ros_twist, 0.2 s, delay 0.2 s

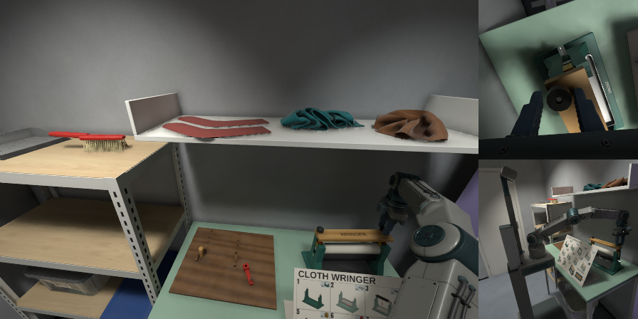R 624 -381 238, 0 0 -100, -98 22 0, 36. Base. Camera 15 161 807, 90 10 -42, 11 -99 0

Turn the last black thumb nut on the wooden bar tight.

twist: {linear: {x: 0.001, y: -0.001, z: 0.000}, angular: {x: 0.00, y: 0.01, z: 2.08}}
gripper: {position: 0.036}
cmd_vel: {linear: {x: 0.000, y: 0.000}, angular: {z: 0.00}}
